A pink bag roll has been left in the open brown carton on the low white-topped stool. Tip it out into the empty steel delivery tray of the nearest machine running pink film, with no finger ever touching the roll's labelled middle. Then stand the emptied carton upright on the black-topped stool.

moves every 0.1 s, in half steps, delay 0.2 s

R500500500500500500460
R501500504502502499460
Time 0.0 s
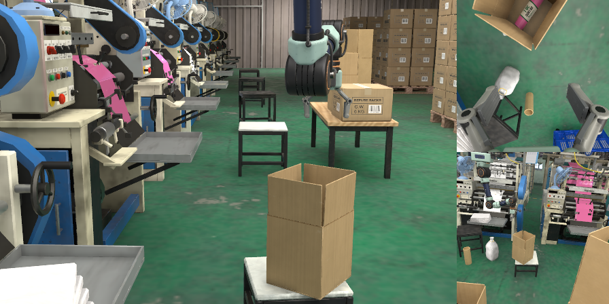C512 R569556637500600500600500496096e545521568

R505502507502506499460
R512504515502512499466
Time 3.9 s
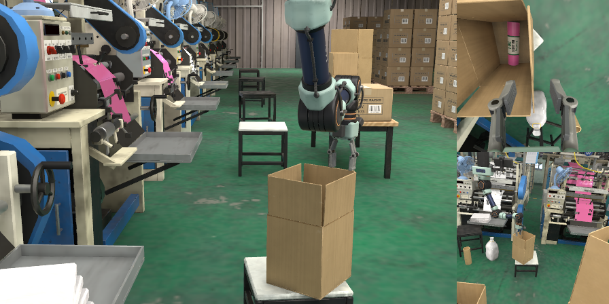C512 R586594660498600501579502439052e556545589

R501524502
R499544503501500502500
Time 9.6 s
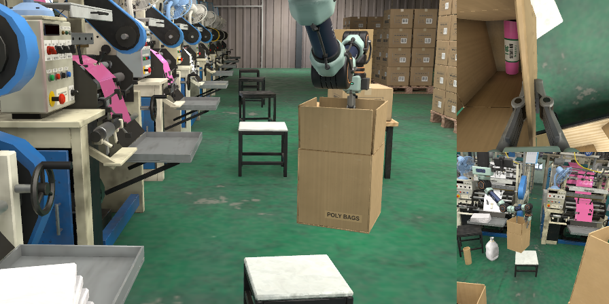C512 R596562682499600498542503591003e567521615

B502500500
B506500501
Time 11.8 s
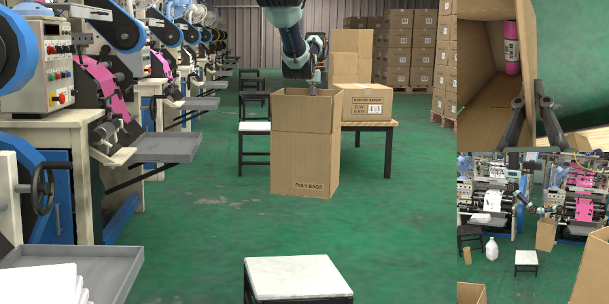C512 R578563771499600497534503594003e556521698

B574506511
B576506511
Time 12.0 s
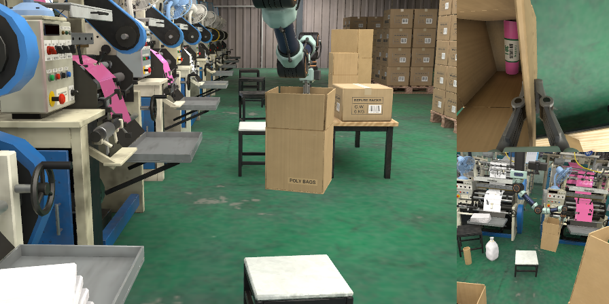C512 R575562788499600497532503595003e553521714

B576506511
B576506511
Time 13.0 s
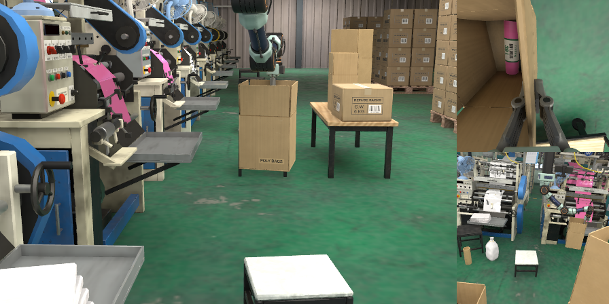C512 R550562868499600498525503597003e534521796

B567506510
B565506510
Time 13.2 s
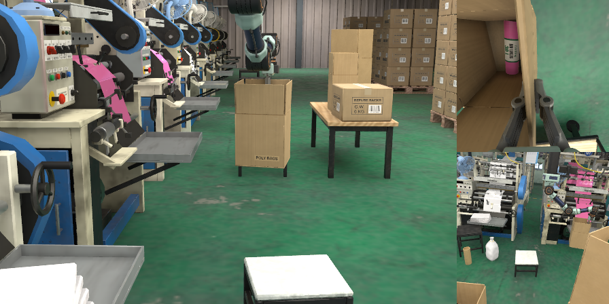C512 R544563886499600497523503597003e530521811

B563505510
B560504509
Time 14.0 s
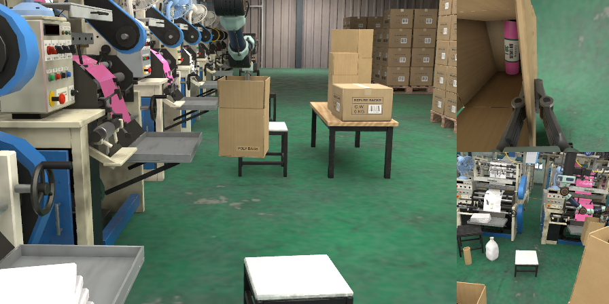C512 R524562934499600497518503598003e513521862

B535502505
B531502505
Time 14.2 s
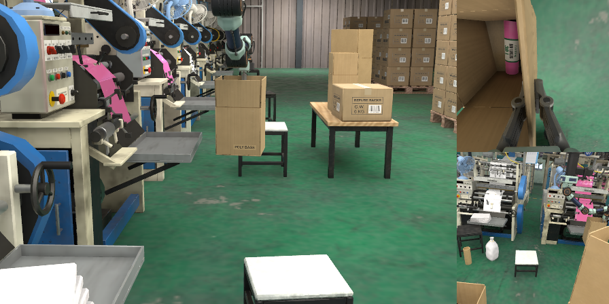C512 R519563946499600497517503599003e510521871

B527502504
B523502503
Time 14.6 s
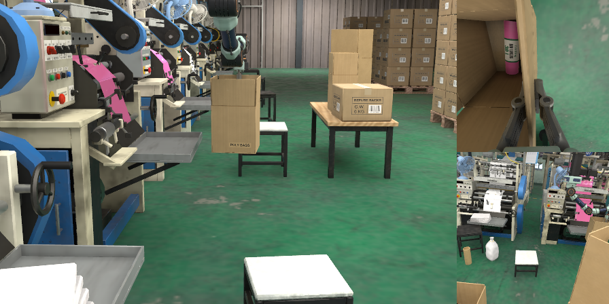C512 R514563957500600497516503599003e505521885

B509500502
hold
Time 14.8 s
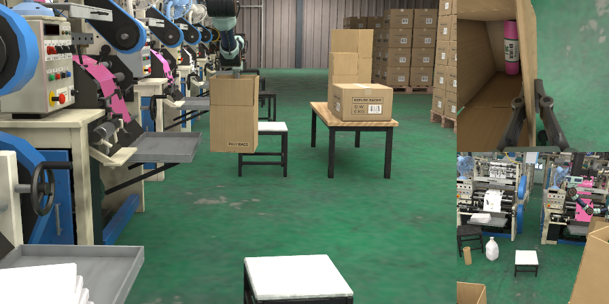C512 R512562962499600497515503599003e503521889

hold
hold
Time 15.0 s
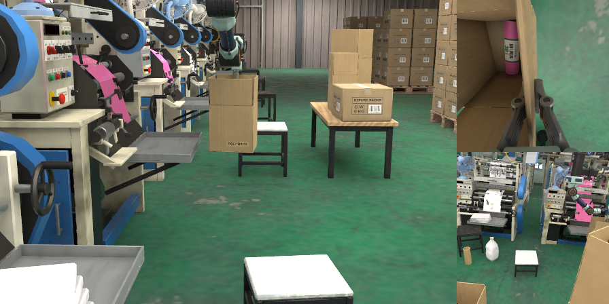C512 R511562963499600497515503599003e503521891

hold
hold
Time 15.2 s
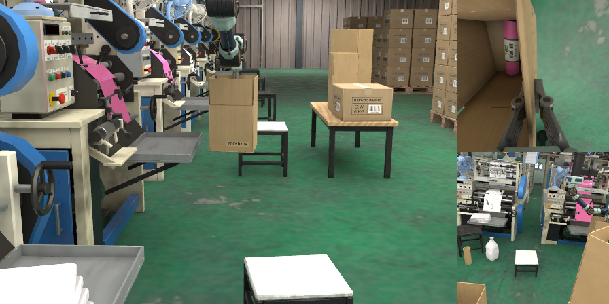C512 R512563963499600497515503599003e502521891

hold
hold
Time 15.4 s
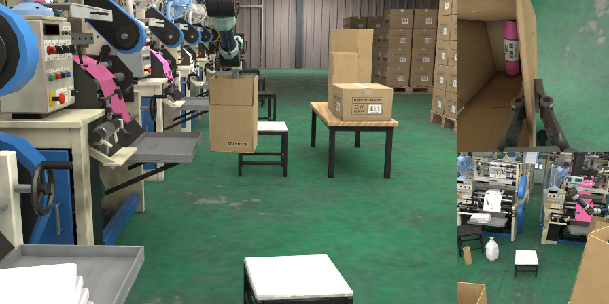C512 R512563963499600497515503599003e503521891

R500486500500500500500
R499474498508500499500
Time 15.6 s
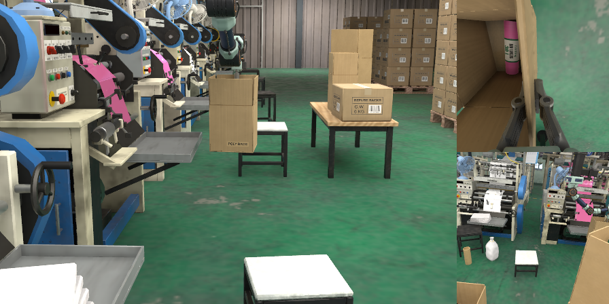C512 R512563963499600497515503599003e503521891

R499456492520500497500
R495442487530498496500
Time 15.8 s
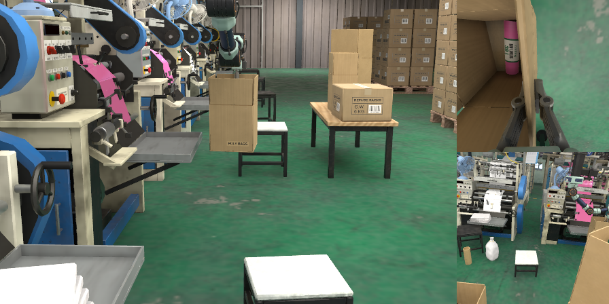C512 R512561963500600500515501599003e502522890

R484432485532498495500
R469426485532498495500
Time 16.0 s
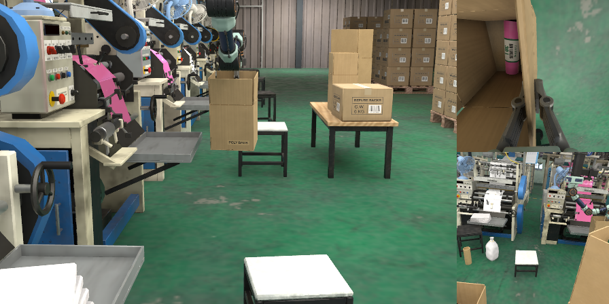C512 R511558963501600507515493599003e502526887

R450426486532500495500
R431430484533498497500
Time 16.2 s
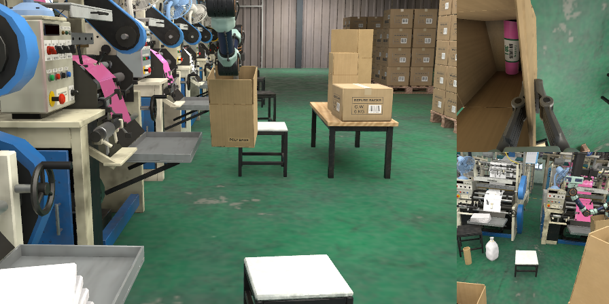C512 R510551961503598521514479597003e501531882

R416450485533498497500
R412470487535498496500
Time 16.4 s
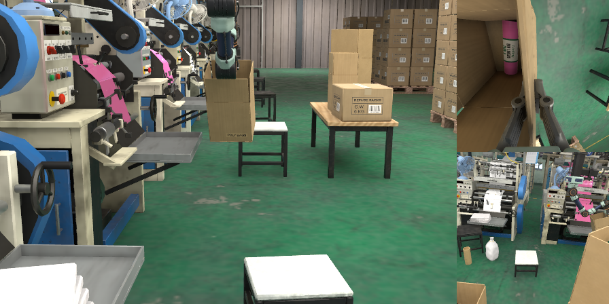C512 R504541959506593537513463592003e498534879

R412490485537498495500
R414500486539498497500
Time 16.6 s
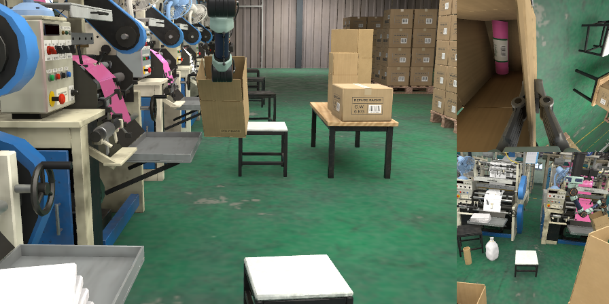C512 R497537957507589545512454588003e493537875

R417510487541498496500
R418518485541496496500
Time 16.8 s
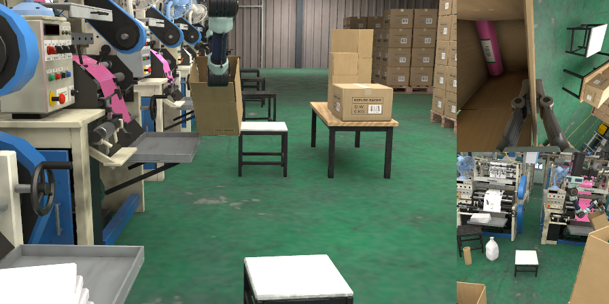C512 R485536955509580560510440579004e489542868

R416526483541496496500
R418532485539498497500
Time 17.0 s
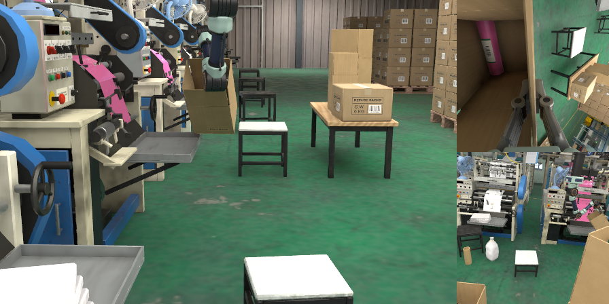C512 R476538954510570571509428569003e485546859

R417540487539498497500
R412546485541496496500
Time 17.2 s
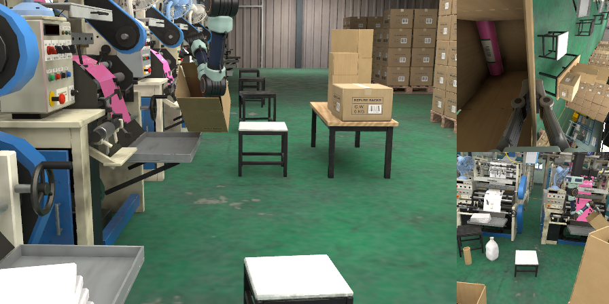C512 R468541952511558580507419558004e484550849

R411554483538496495500
R409560484540496494500
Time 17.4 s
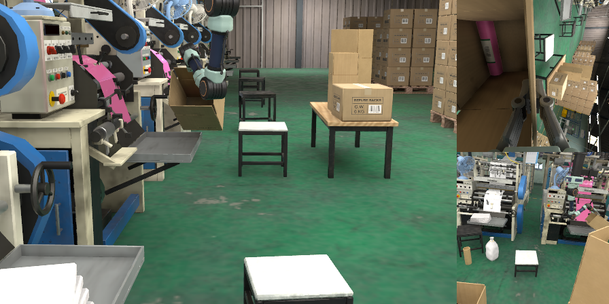C512 R461545951512549586506413549004e484553840

R414562484539496497500
R418566485537496497500
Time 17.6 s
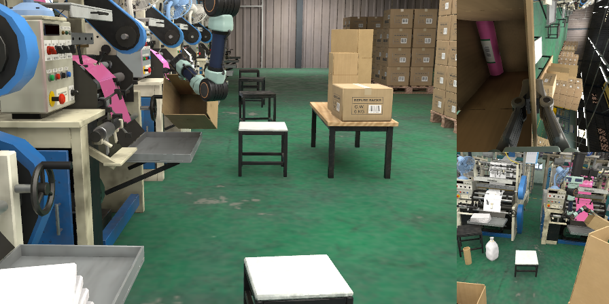C512 R449552948512533594503406533004e485554835

R424570483537496495500
R430568482534496494500
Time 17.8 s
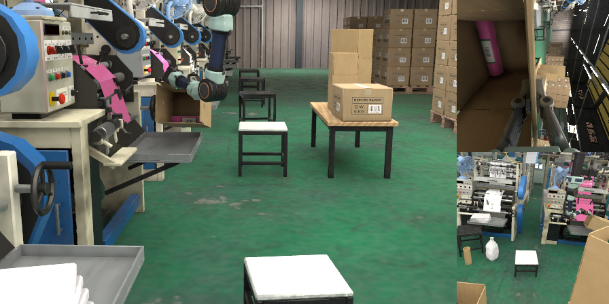C512 R440559946512520597502402519004e484554833

R444562480532496495500
R462552477531498497500
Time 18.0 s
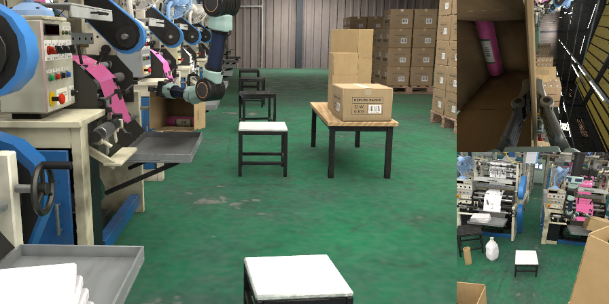C512 R432567944511509599501400508004e481554834

R481536477527498497500
R493520479522498496500
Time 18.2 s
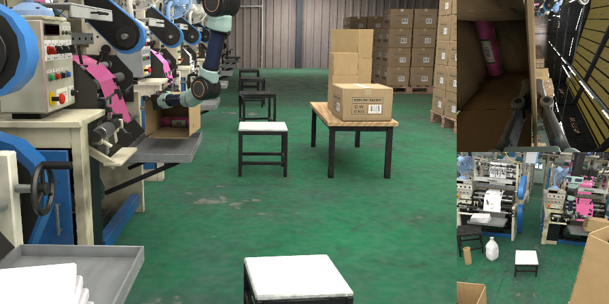C512 R426574942510500599500400500004e477553836

R500508483520500497500
R502504482518502498500
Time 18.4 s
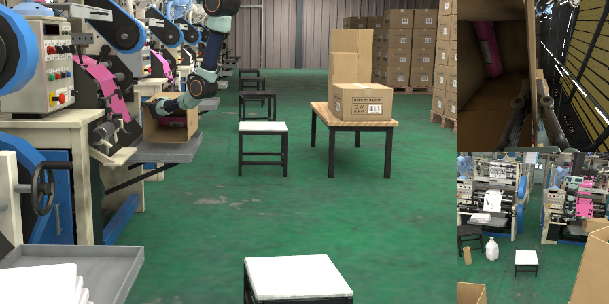C512 R425578939509493599499400493004e474552837

R499498485516502498500
R498494488517500500500
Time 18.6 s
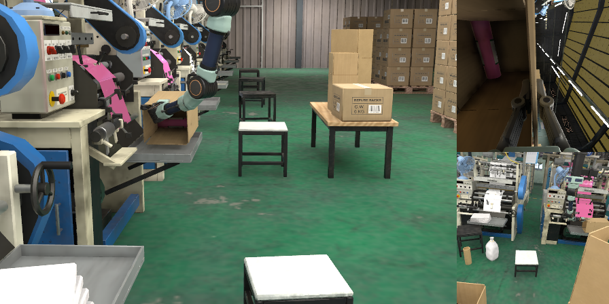C512 R425580937509490599499401490004e473552837

R501494491
R501492496
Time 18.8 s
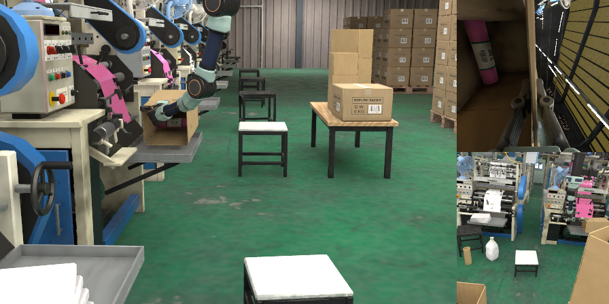C512 R424580935509486598498401486004e472551838

R502494499508502497500
R500494500
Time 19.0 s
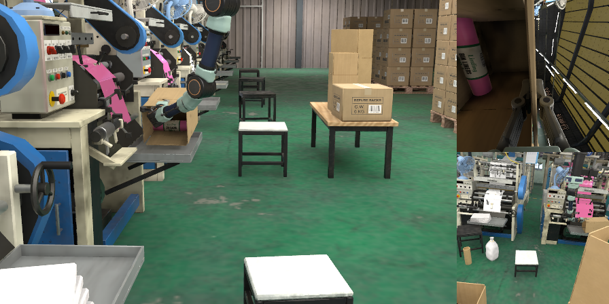C512 R424580934509483598499401483004e472551838

R501496502506500500500
hold
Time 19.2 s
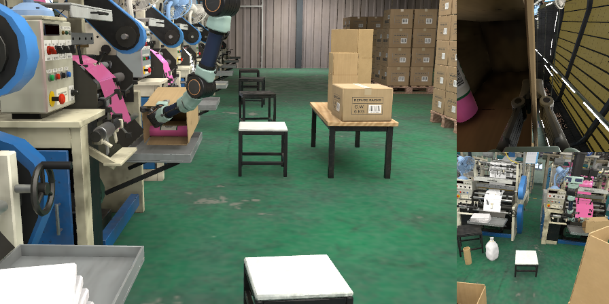C512 R425580934510482598498402482004e472551838

hold
R500500500504500499500
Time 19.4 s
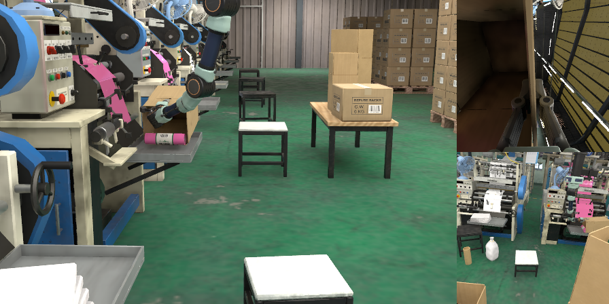C512 R424579934509481598498402481004e471551838

hold
R500498500
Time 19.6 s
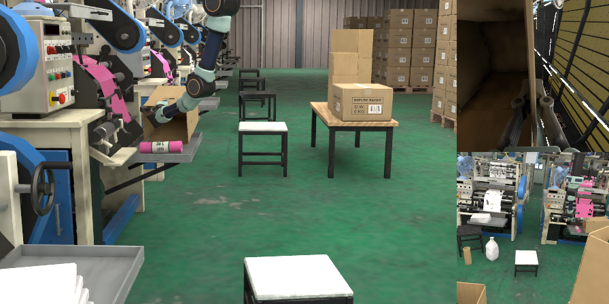C512 R425579934510481598498402481003e471551838

R501494502
R503490508498500501500
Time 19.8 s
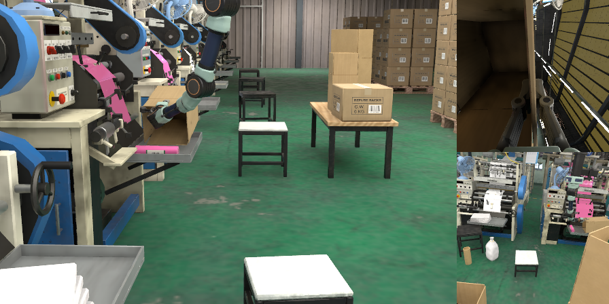C512 R424580934509480598498402481003e471551838

R506482517494502500500
R517468524486504503500
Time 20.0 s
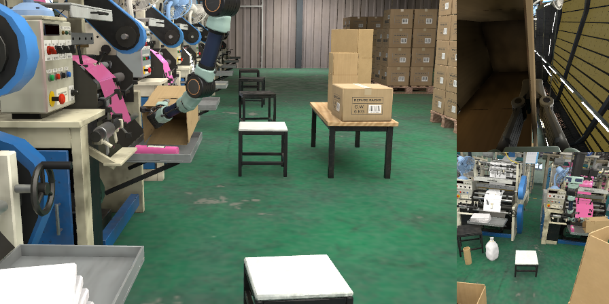C512 R424579935509481598498402481003e471551838

R532452529480506503500
R554440525478510504500
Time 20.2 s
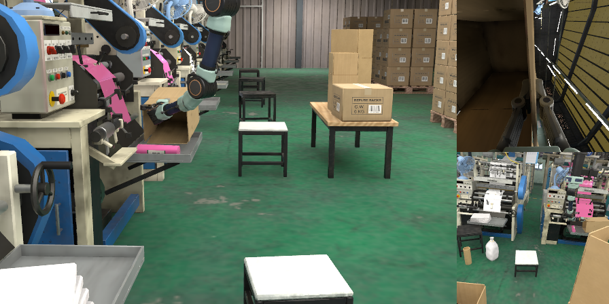C512 R425577937510487599498401487003e473551837

R570430518479516506500
R580430510479518506500
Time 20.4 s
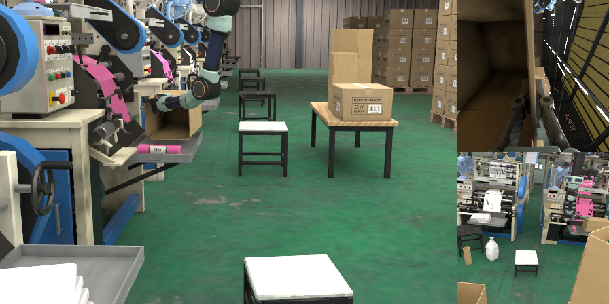C512 R428574939512497599499400497003e477553835

R589430506479520506500
R598436501481522507500
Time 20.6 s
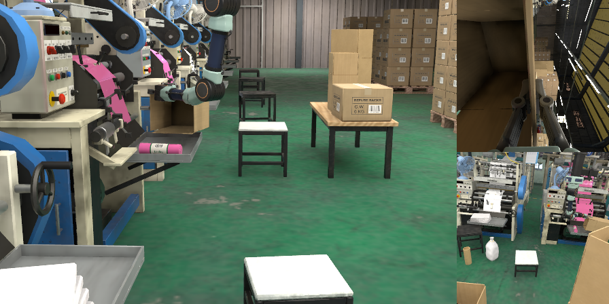C512 R437565941519512598502401511003e481554833

R599442499479524507500
R603448497479524507500
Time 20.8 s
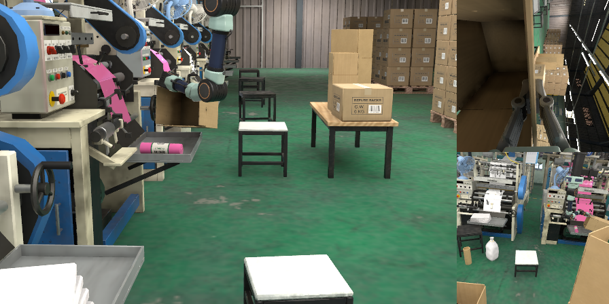C512 R447559941525522594505403522003e484554831

R603456497480524509500
R605470497481524511500
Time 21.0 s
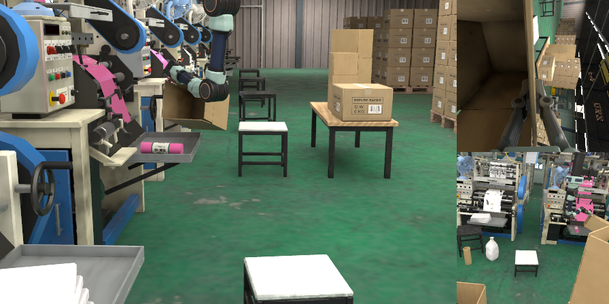C512 R455554941530531590509405529003e485554832

R606486498479526512500
R607500498477526512500
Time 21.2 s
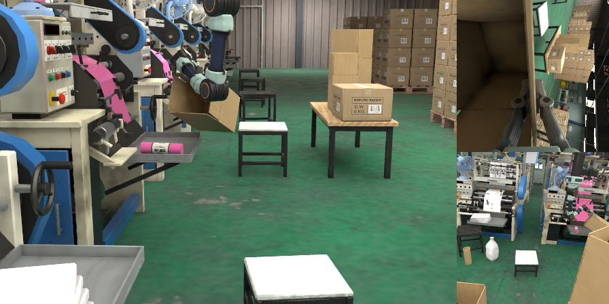C512 R468549940536543583518410540003e485554833

R606510498478526514500
R603516497478526514500
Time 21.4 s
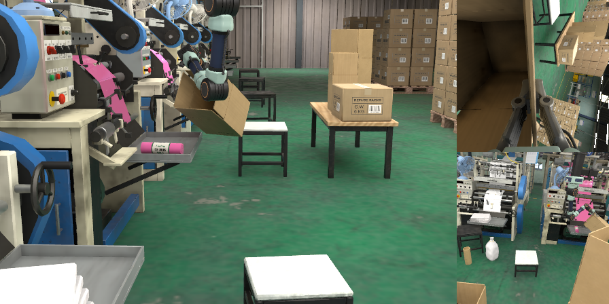C512 R479548940540554574526416547003e486554836

R605518497476526517500
R601518498477524519500
